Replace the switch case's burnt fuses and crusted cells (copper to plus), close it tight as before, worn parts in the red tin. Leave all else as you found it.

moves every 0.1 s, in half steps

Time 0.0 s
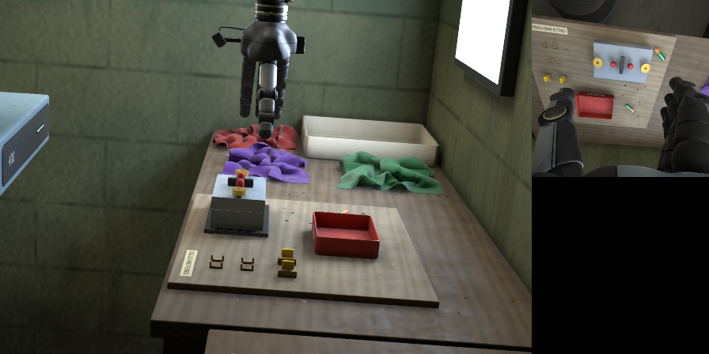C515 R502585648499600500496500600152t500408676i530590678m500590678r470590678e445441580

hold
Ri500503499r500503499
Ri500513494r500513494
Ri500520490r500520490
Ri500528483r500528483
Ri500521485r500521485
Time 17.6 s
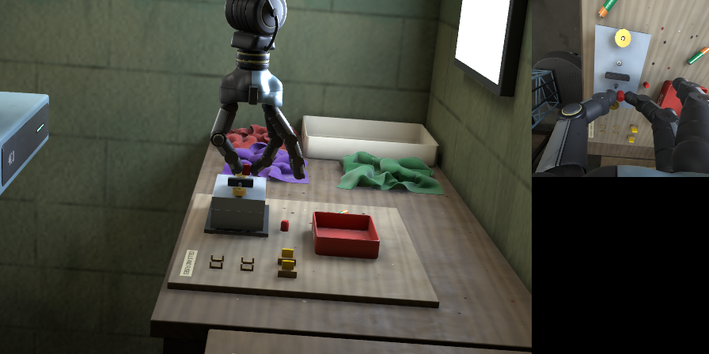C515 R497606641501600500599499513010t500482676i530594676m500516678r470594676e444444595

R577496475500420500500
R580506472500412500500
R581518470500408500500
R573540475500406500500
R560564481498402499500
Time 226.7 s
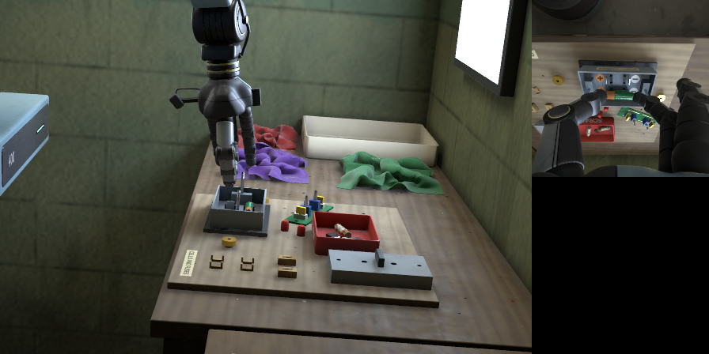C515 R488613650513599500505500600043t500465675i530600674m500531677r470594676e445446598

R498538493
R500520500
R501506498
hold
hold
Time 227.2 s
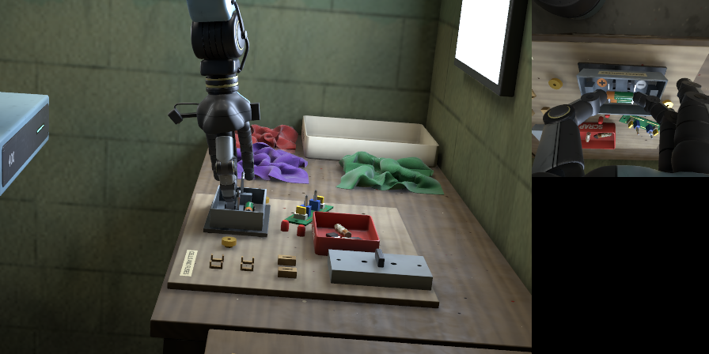C515 R488618648514599499505501600043t500465675i530600674m500531677r470594676e447449602

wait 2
R501512504503502499500
R500524506503504499500
R501524504500504500500
R502516501
R501510498
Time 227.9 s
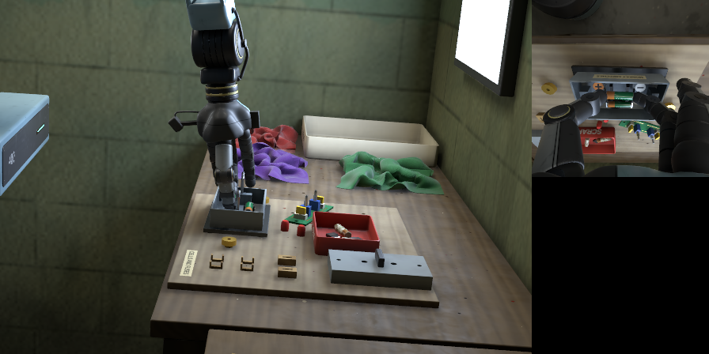C515 R489623649514599499507500600043t500465675i530600674m500531677r470594676e448451605

R498508499
R500506500
R500506500
hold
hold
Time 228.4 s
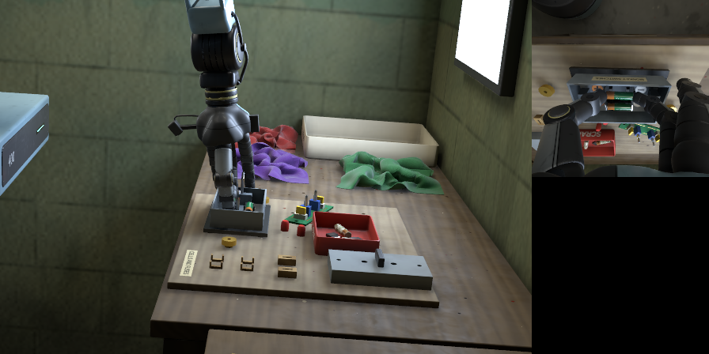C515 R489624650514599499507500600043t500465675i530600674m500531677r470594676e449452607

hold
Rt500508498m500489497
Rt500499500m500499500
Rm500501500
Rt500499500
Rt500499500m500501500
Rt500498500i500502499m500502500r500502499
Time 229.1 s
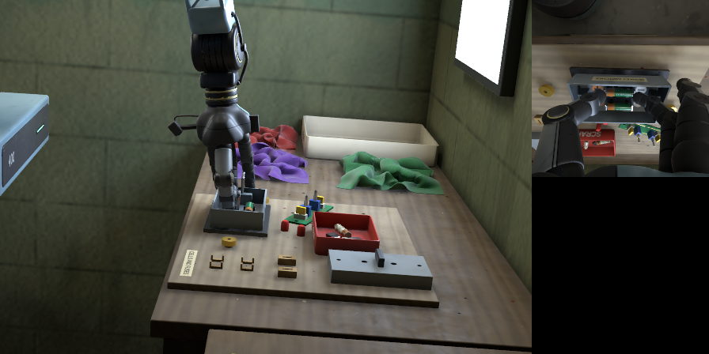C515 R489624650514599499507500600046t500463675i530601674m500532677r470594676e449452607

Rt500494500i500504497m500507500r500506498
Rt500490501i500513492m500512501r500517491
Rt500489501i500517488r500520489
Rt500495500m500505500r500519488
Rt500499500i500510492m500501500r500513490
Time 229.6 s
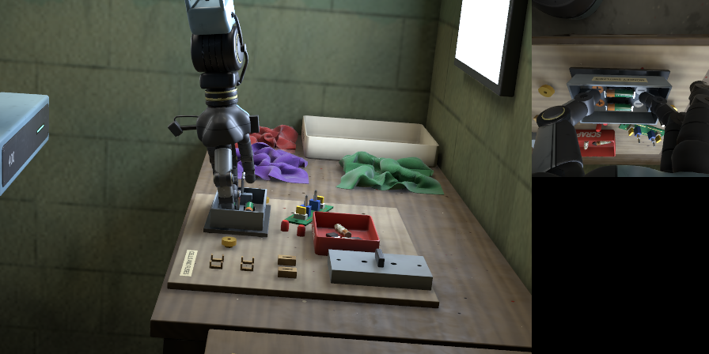C515 R489625649514599499507500600067t500453676i530617663m500543678r470617663e449453607

Rt500502500i500508493r500509493
R500498500
R500494500r500503497
R501488498r500501499
R499480497i500501499
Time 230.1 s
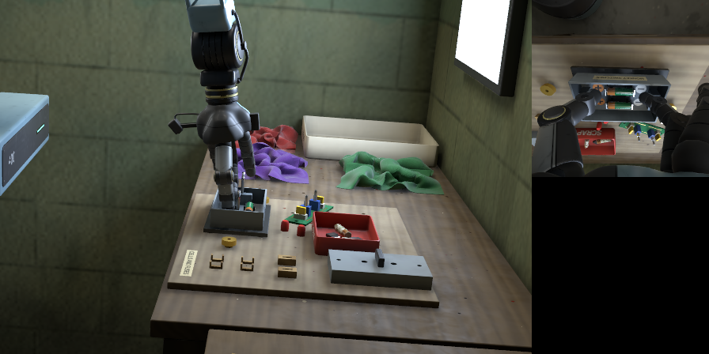C515 R489623649514599499507500600065t500455676i530624657m500543678r470624657e448452606

R498472499
R499462502
R500456500
R501454498
R500462500
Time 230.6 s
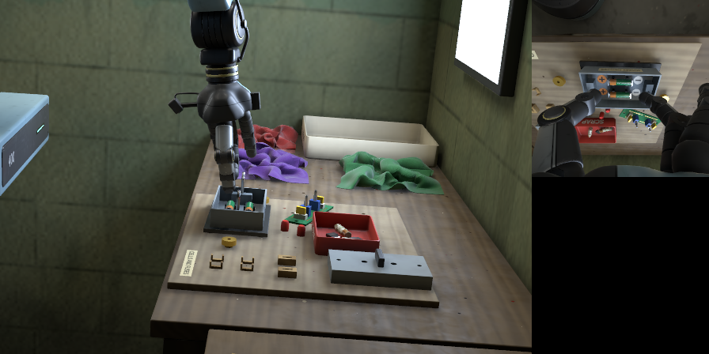C515 R489613649514599499507500600065t500455676i530624657m500543678r470625657e444447599

R502476501
R500488500
R501494498
hold
R500498500
hold
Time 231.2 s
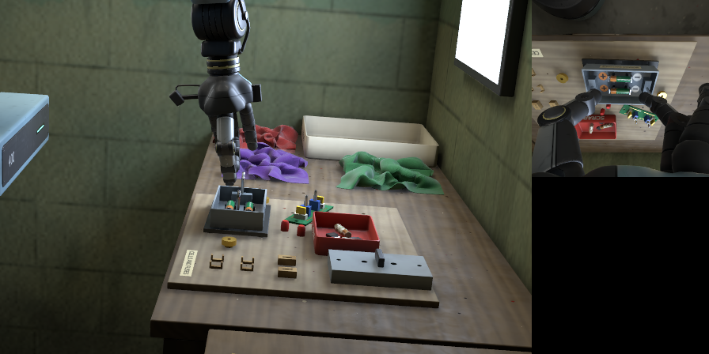C515 R489610649514599499507500600065t500455676i530624657m500543678r470625657e443445597

hold
hold
R512492507502518501500t500504500m500497500e508504496
R529484515501540503500t500507500m500493500e512508502
R554482528502564505500t500510500m500490500e519518518
R572488541502582507500t500511500m500489500e528530534
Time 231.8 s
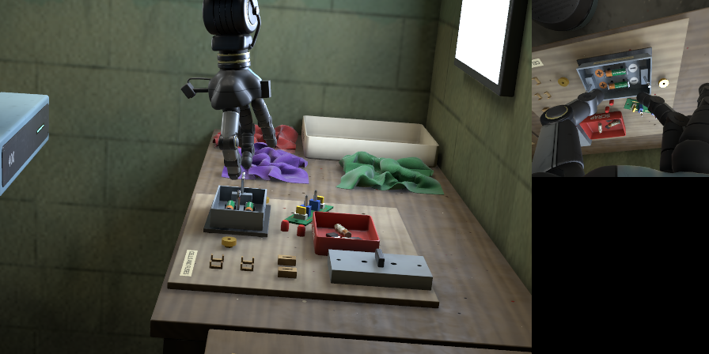C515 R494607652512599497532499595054t500460676i530624657m500537678r470625657e445446598

R587494547504598508500t500507500m500493500e540542542
R595498549506606506500t500505499i500499502m500494499r500498501
R599502551507608505500t500501500i500501500m500499500r500500499
R596510552508608503500t500504500m500497500r500501499
R591528548508608501500t500504499i500499501m500495499r500501500
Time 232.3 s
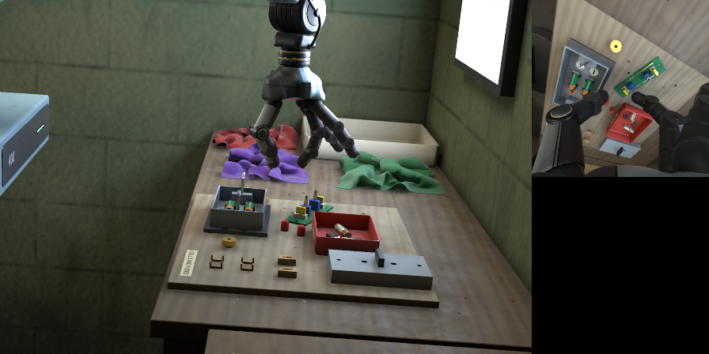C515 R518608665501600494596501530038t500468676i530625656m500529678r470624657e456459610

R581544542509606499500t500510497i500495504m500486496r500498503
R558554527507590498500t500502500i500500499m500499501r500499501
R532554516505568498500t500503500i500501499m500497500r500499501
R511538504506542496500t500497501i500503497m500506502r500501499
R502522501503522497500t500498501r500501499
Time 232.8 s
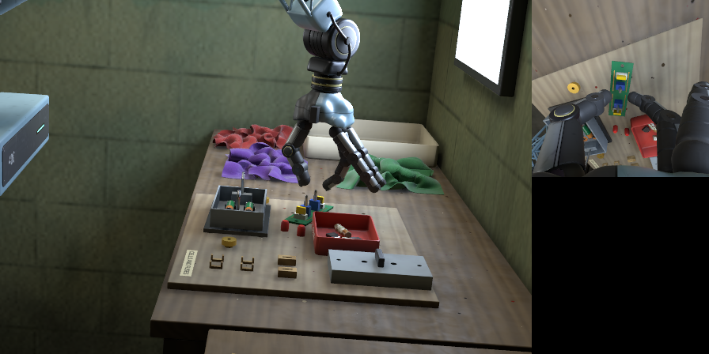C515 R531620672499600499591501459027t500473675i530619662m500523677r470624658e462472621

Ri500505496
R499504497501502498500i500508493
hold
Ri500504496
R502498501500500500500
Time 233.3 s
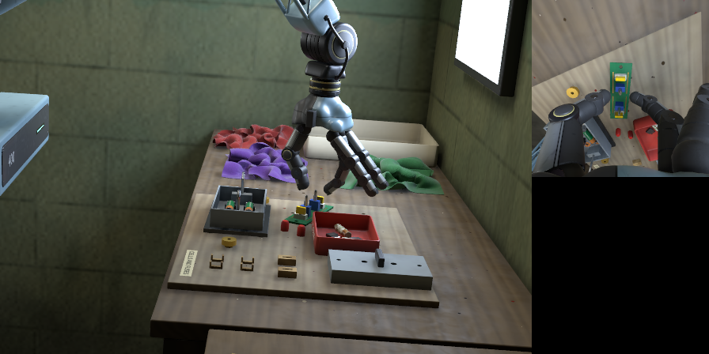C515 R531621672500600500590500456032t500471676i530625657m500527678r470625657e462472622

hold
hold
hold
R500530500
R500554500
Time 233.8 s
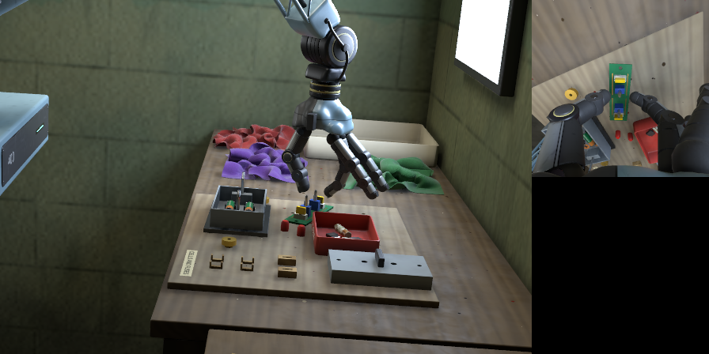C515 R531624672500600500590500456032t500471676i530625656m500527678r470625657e462473622

R500552500
R500524500
hold
hold
hold
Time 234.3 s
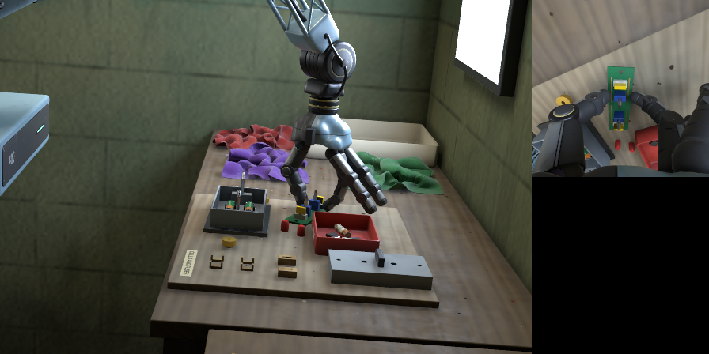C515 R531629672500600500590500456032t500471676i530625656m500527678r470625657e465477624

hold
Rt500502500m500499500
Rt500505500m500496500
Rt500508500m500492500
Rt500511500m500490500
Rt500502499i500499501m500498499
Rt500509497i500495504m500487496r500496504
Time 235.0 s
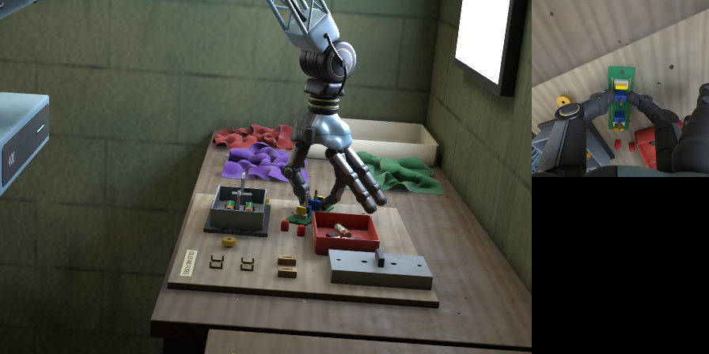C515 R531629672500600500590500456018t500479676i530625656m500520678r470625657e465477624

Rt500516493i500493506m500475489r500493506
Rt500523490i500492506m500467483r500493506
Ri500492506m500468484r500492506
R500496500i500492506r500492506
R500490500i500492505r500492506
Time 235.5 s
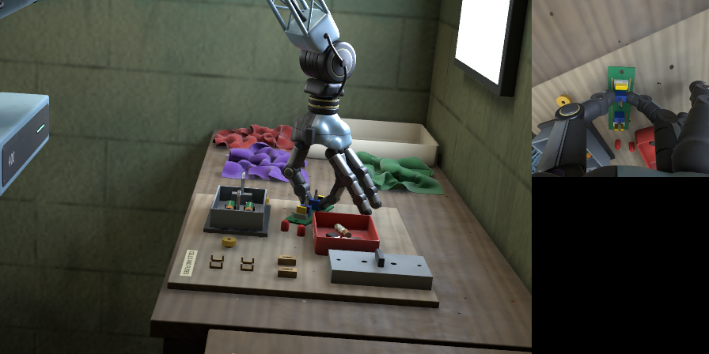C515 R531629672500600500590500456014t500481675i530615664m500518677r470616664e465477624

R500484500i500492505r500492505
R499478497500498500500i500492505r500492505
R499462497500494500500i500492505r500493504
R495444496500490500500i500492504r500493504
R484424492500486500500i500492504
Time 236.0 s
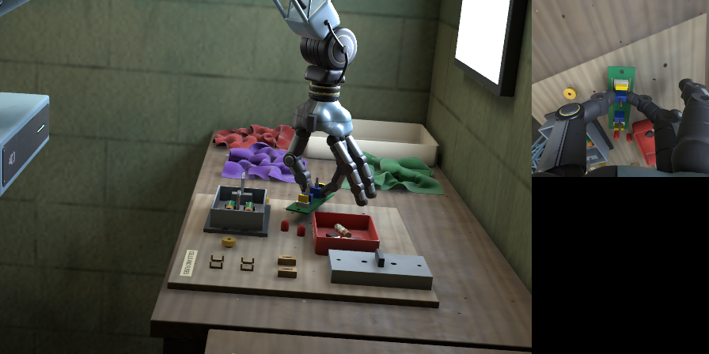C515 R531621672500600500591500459014t500481675i530602673m500518677r470603673e462472621

R467416486500482500500i500493504r500495502
R447422476500480500500
R429440468499478502500r500497501
R414464460499478502500r500496502
R409484458499478502500
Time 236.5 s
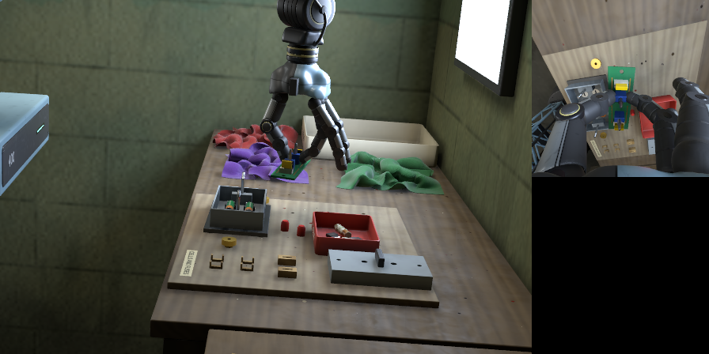C515 R519605666500600501597500474014t500481675i530595676m500518677r470597675e450456611

R405496457497480501500
R409502458497480501500
R425508466499484502500
R446514474499488502500
R471516485499492502500
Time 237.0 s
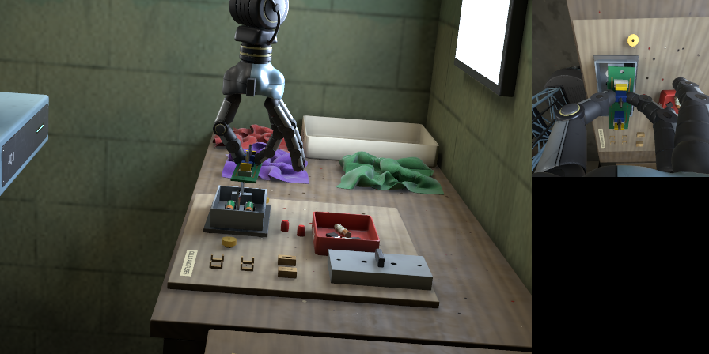C515 R496605656500600500600500492014t500481675i530595677m500518677r470594677e441447605

R487514495
R496508499500498500500
hold
hold
hold
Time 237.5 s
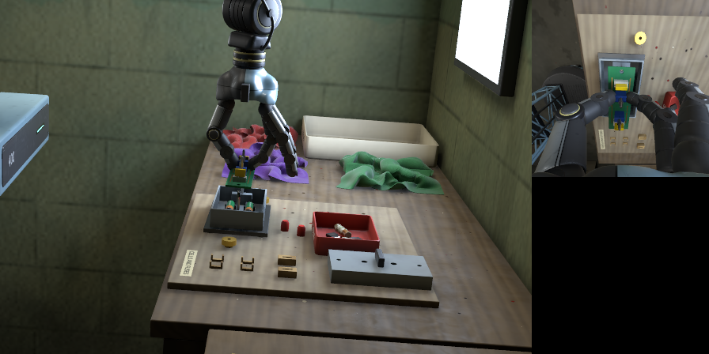C515 R494607655500600500600500494014t500481675i530595677m500518677r470594677e441447605

hold
R500504500498498499500
R500510500496498499500
R499512502496498499500
R499512502
R500510500
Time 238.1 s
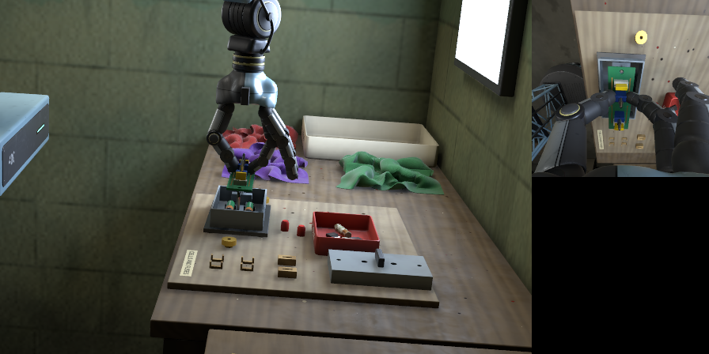C515 R494609655501600498600499495014t500481675i530595677m500518677r470594677e441448608

R500510500
R498506499
R498502499
hold
hold
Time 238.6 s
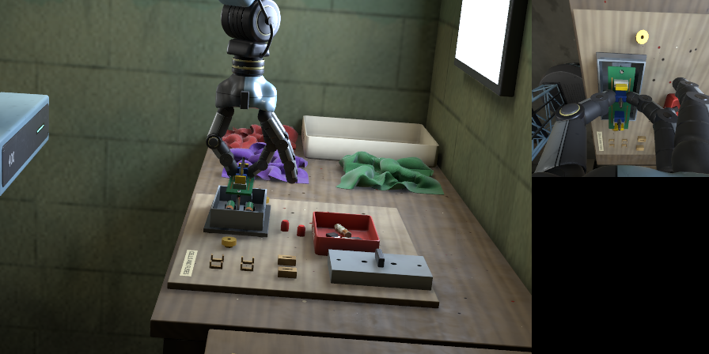C515 R494611655501600498600499495014t500481675i530595677m500518677r470594677e442449608

R500514500
R500530500
R500536500
R500532500
R501524498
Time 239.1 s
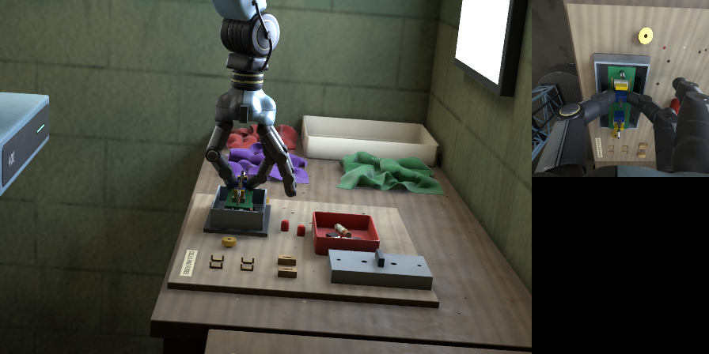C515 R494618655501600498600499495014t500481675i530595677m500518677r470594677e445452611

R500518500
R500512500
R498508499
hold
hold
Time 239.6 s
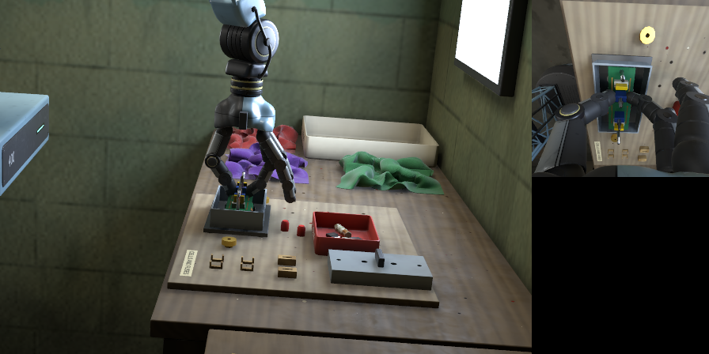C515 R494620655501600498600499495014t500481675i530595677m500518677r470594677e446454613

Rt500516493m500475489
Rt500506498m500491497
Rt500499500m500500501
Rm500501500
Rt500499500
Rm500500499
Rt500497500m500502500
Rt500493500i500510495m500506500r500510495
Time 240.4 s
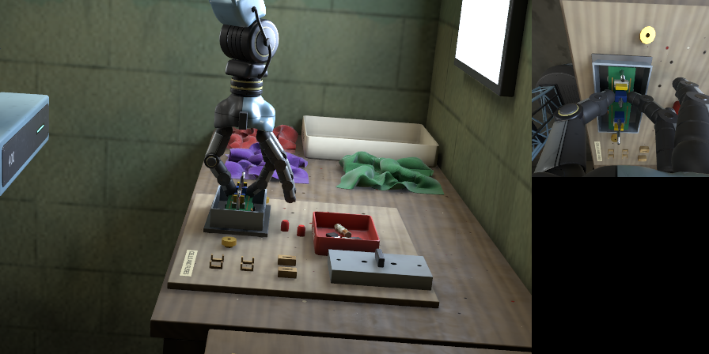C515 R494620655501600498600499495019t500478675i530595677m500521677r470594677e446454613

Rt500492500i500517491m500507500r500517491
Rt500495500i500522486m500504500r500523486
Ri500518487r500519487
R500496500i500512491m500500501
R500492500i500508494r500507494
